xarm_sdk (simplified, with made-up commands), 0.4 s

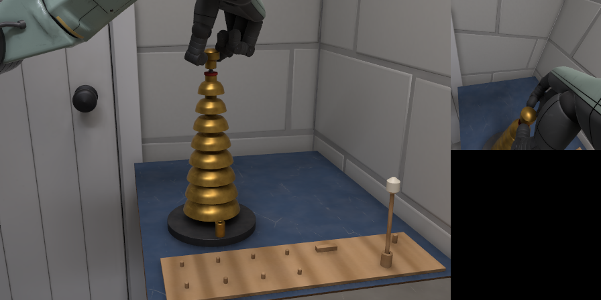R 594 -3 286, -21 22 -95, 74 68 0, 19, tips 22 30 129, 23 83 131, 8 52 89, -13 48 79. Base. Camera 411 -748 400, 26 91 -32, 96 -27 0
arm.set_servo_cartesian([594.5, -2.9, 285.7, -179.9, -17.8, 132.6])
arm.set_gripper_position(137)
arm.move_thumb(22.2, 29.7, 128.6)
arm.move_index(23.0, 82.6, 130.8)
arm.move_middle(8.1, 52.4, 89.5)
arm.move_ring(-13.3, 48.3, 79.5)
base.move(0.0, 0.0, 0.0)

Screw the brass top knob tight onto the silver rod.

arm.set_servo_cartesian([594.5, -3.8, 286.3, -179.9, -17.8, 132.7])
arm.set_gripper_position(92)
arm.move_thumb(22.2, 34.7, 128.6)
arm.move_index(23.0, 77.6, 130.8)
arm.move_middle(8.1, 52.4, 89.6)
arm.move_ring(-13.3, 48.3, 79.6)
base.move(0.1, 0.0, 0.0)
